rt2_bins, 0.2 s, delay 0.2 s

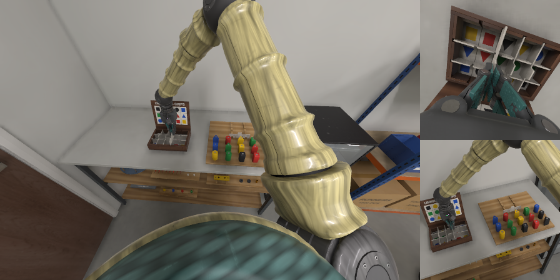R 808 -85 79, 0 0 -100, 47 88 0, 3. Base. Head -24 46. Camera 124 -33 661, 64 -28 -72, -41 -91 0

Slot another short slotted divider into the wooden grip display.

0 128 128 121 128 128 128 255 128 128 128 128 128
